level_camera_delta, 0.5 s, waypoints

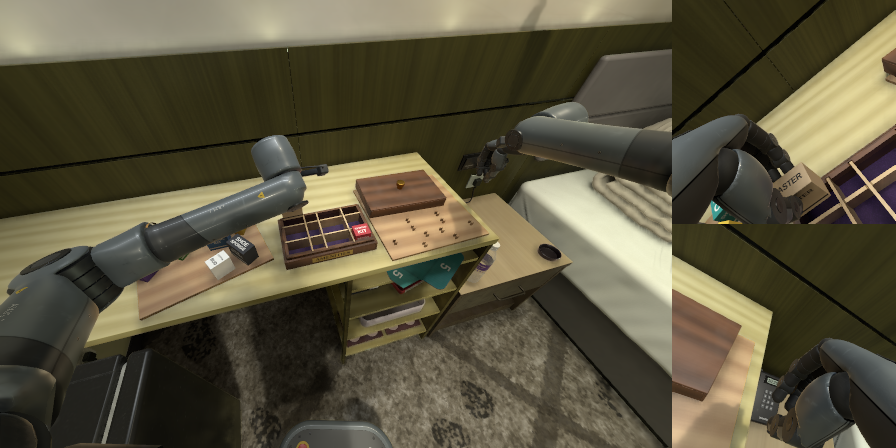R 430 421 592, -1 100 -1, 2 1 100, 13, tips 17 32 124, 25 62 125, 6 62 124, -13 40 66. L -124 444 501, 0 100 -1, 27 -1 -96, 21, tips 17 -27 123, 25 -65 124, 6 -65 124, -13 -42 57. Base. Camera 562, 0 73 69, 100 0 0

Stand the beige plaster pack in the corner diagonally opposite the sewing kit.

R500499499500500500499t500501499i500500500m500500500r500500500 L501523499500500500486t501492498i500503499m500503499r500501501
